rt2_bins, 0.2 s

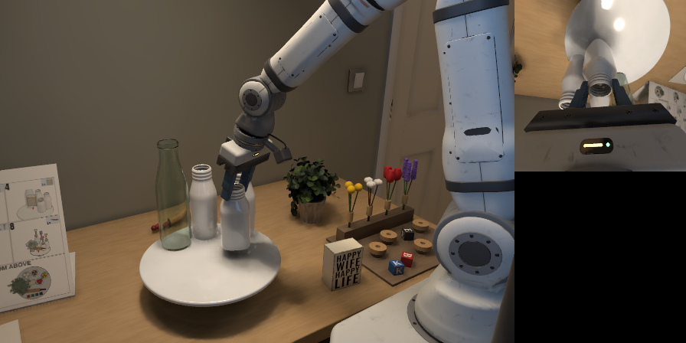R 486 180 237, 32 11 -94, -33 95 0, 43. Base. Camera -209 559 591, 79 -49 -37, -53 -85 0

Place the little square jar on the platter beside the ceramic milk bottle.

0 131 124 120 128 128 128 176 128 128 128
